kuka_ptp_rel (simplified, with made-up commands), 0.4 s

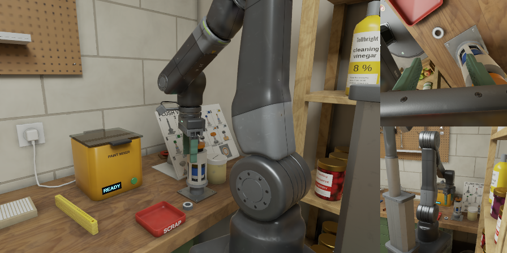R joints -17 12 113 0 54 -65, 373 29 175, 1 0 -100, 99 -14 1, 69. Torso joints 516. Base. Camera -262 316 417, 89 -40 -21, -41 -91 0

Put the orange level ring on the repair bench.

PTP_REL {A1 6.07, A2 -2.76, A3 -11.62, A4 -0.05, A5 14.46, A6 26.74}
